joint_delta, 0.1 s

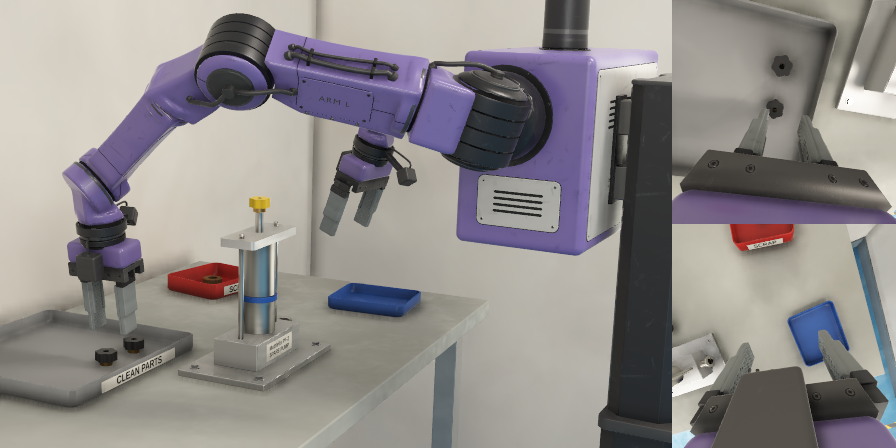R joints 88 56 85 126 -85 -97 108, 467 -175 982, 35 -3 -94, -10 -100 0, 94. L joints 109 28 31 68 -23 -62 123, 604 274 892, 0 -14 -99, -100 -7 1, 42. Torso joints 801. Base. Camera -411 1482 1348, 47 -86 -19, -88 -48 3

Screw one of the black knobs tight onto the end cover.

R501498500501501498503500 L468423468438483494543500 B500500500
